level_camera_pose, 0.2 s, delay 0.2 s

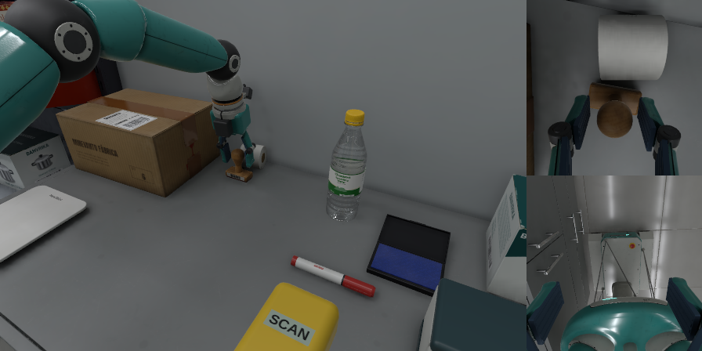R -115 163 -194, 0 100 0, -50 0 -87, 96. L -65 364 665, 7 98 17, 93 0 -37, 48. Camera 417, -1 53 85, 100 2 0
R471541201500600500450500413096 L484591416507598517593500463048

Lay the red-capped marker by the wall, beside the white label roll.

L484579411507598517588502452048
